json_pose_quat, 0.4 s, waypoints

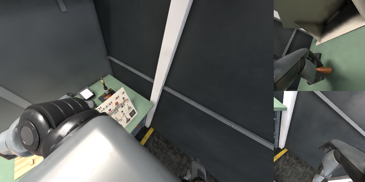R 287 -199 883, 0 1 -100, 100 0 0, 96, tips 17 -13 122, 29 106 123, 6 107 125, -18 107 121. L 168 612 846, 33 27 -91, -77 64 -9, 9, tips 16 -28 123, 25 -61 125, 6 -45 64, -14 -42 57. Base. Head 40 52. Camera 108 49 1593, 48 40 -78, 64 -77 0
{"right": {"position": [0.287, -0.199, 0.883], "rotation": [0.002, -0.708, -0.706, -0.004], "gripper": 0.096, "thumb": [0.017, -0.013, 0.122], "index": [0.029, 0.106, 0.123], "middle": [0.006, 0.107, 0.125], "ring": [-0.018, 0.107, 0.121]}, "left": {"position": [0.168, 0.612, 0.846], "rotation": [0.212, -0.424, 0.879, 0.051], "gripper": 0.009, "thumb": [0.016, -0.028, 0.123], "index": [0.025, -0.061, 0.125], "middle": [0.006, -0.045, 0.064], "ring": [-0.014, -0.042, 0.057]}, "base": [0.000, 0.000, 0.000], "head": [0.698, 0.900]}

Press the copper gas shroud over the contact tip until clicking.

{"right": {"position": [0.287, -0.199, 0.884], "rotation": [-0.001, -0.708, -0.707, -0.008], "index": [0.029, 0.106, 0.124]}, "left": {"position": [0.164, 0.614, 0.844], "rotation": [0.299, -0.326, 0.896, 0.042], "gripper": 0.000, "thumb": [0.018, -0.036, 0.122], "index": [0.025, -0.054, 0.123], "ring": [-0.013, -0.042, 0.057]}}
